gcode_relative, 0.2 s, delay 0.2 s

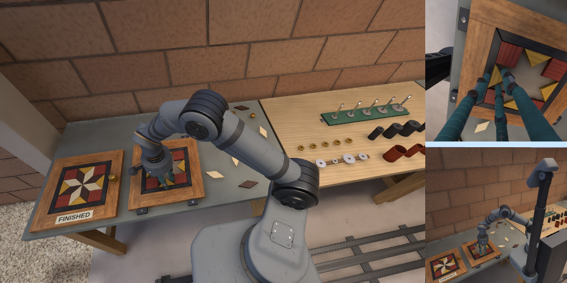R 401 285 36, 0 1 -100, 50 87 1, 36. Base. Head -10 52. Camera 14 156 768, 61 -11 -79, -17 -99 0

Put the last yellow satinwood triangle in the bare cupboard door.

G91 G1 X-2.4 Y-13.0 Z10.3 A0.0 B0.0 C0.0 S56.0
